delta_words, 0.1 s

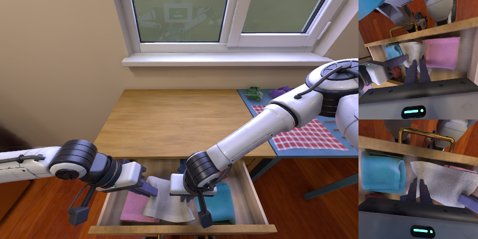R 22 535 121, -12 99 0, -99 -12 0, 10. L -92 463 120, 45 89 0, -89 45 1, 10. Base. Head 0 45. Camera 1289, 0 71 71, 100 0 0

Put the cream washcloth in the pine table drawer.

R left 3 down 12 tipaway 0 close 4 L right 2 down 11 tipright 1 close 4 B500500500
